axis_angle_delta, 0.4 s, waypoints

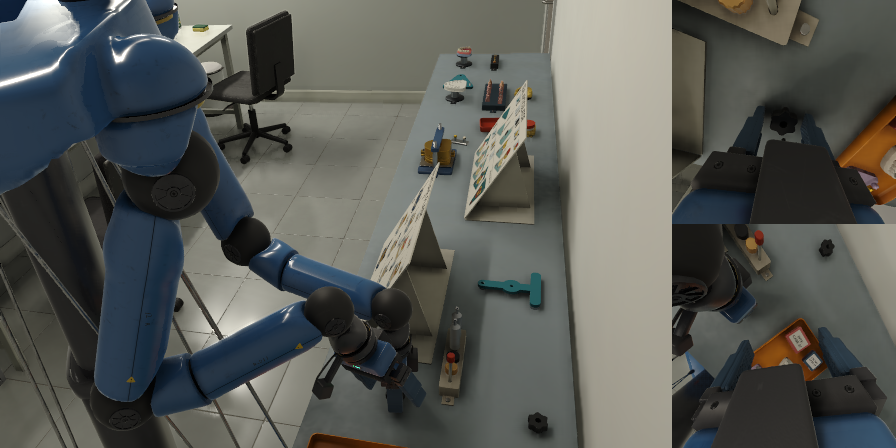R 344 -224 1018, 42 -1 -91, 51 -83 24, 94. L 387 -114 869, 0 1 -100, -39 -92 0, 54. Base. Camera 100 -905 1823, 21 81 -54, 95 -30 -9

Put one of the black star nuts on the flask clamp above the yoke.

right position: 0.0 0.0 0.0
left position: 0.0 0.0 0.0; gripper: 2.7
base: 0.0 0.0 0.0
